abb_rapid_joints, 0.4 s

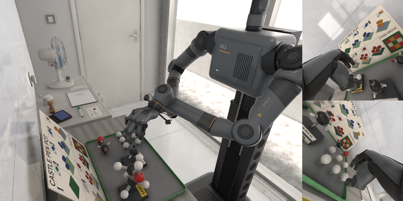R joints 3 50 -55 111 -38 -72 79, 492 -249 875, 35 -42 -84, 91 -5 41, 37, tips 17 20 123, 26 74 124, 6 74 124, -13 40 66. L joints 37 8 -62 88 -22 -94 84, 575 -44 970, 32 15 -93, -89 -28 -35, 52, tips 17 -13 123, 27 -81 125, 6 -81 125, -13 -40 67. Torso joints 742. Base. Camera 839 536 1481, -44 -76 -47, -87 49 2
T_ROB_R: MoveAbsJ [3.2,49.9,-54.6,110.9,-38.0,-72.0,79.5], vmax, fine, tool0;
T_ROB_R: g_MoveTo 36.8;
T_ROB_R: Set_thumb [17.0,20.3,123.0];
T_ROB_R: Set_index [26.0,73.6,124.1];
T_ROB_R: Set_middle [5.6,73.6,123.9];
T_ROB_R: Set_ring [-13.1,40.2,66.4];
T_ROB_L: MoveAbsJ [36.6,8.0,-62.3,87.6,-22.2,-94.1,84.1], vmax, fine, tool0;
T_ROB_L: g_MoveTo 51.6;
T_ROB_L: Set_thumb [17.0,-12.7,123.5];
T_ROB_L: Set_index [26.6,-80.6,124.8];
T_ROB_L: Set_middle [5.6,-80.9,124.6];
T_ROB_L: Set_ring [-13.1,-40.2,66.9];
Set_torso [742.4];
Set_base [0.0,0.0,0.0];

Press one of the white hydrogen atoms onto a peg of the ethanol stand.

T_ROB_R: MoveAbsJ [3.3,49.2,-54.8,107.9,-38.9,-70.1,81.1], vmax, fine, tool0;
T_ROB_R: g_MoveTo 40.5;
T_ROB_R: Set_thumb [17.0,18.1,123.2];
T_ROB_R: Set_index [25.9,75.4,124.3];
T_ROB_R: Set_middle [5.6,75.0,124.2];
T_ROB_R: Set_ring [-13.0,40.4,66.6];
T_ROB_L: g_MoveTo 51.8;
T_ROB_L: Set_thumb [17.2,-12.1,123.5];
T_ROB_L: Set_index [26.7,-80.3,124.8];
T_ROB_L: Set_middle [5.6,-81.2,124.6];
T_ROB_L: Set_ring [-13.1,-40.1,66.5];
